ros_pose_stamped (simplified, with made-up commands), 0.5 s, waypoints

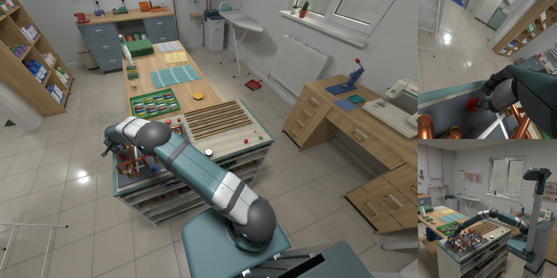R 644 445 72, -1 -1 -100, 81 59 -1, 17, tips 14 30 125, 24 62 126, 7 62 125. Base. Head -21 51. Camera 4 141 793, 59 -22 -78, -35 -94 0
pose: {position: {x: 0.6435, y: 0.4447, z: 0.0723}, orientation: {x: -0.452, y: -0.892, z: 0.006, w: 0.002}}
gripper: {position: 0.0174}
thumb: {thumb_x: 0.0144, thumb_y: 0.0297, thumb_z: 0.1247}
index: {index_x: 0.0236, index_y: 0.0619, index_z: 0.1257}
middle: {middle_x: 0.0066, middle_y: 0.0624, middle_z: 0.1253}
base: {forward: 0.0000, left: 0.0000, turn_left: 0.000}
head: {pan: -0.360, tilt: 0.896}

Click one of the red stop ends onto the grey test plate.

pose: {position: {x: 0.6483, y: 0.4481, z: 0.0473}, orientation: {x: -0.452, y: -0.892, z: 0.001, w: 0.000}}
gripper: {position: 0.0004}
thumb: {thumb_x: 0.0194, thumb_y: 0.0415, thumb_z: 0.1228}
index: {index_x: 0.0235, index_y: 0.0616, index_z: 0.1257}
middle: {middle_x: 0.0066, middle_y: 0.0621, middle_z: 0.1256}
base: {forward: 0.0002, left: 0.0000, turn_left: 0.000}
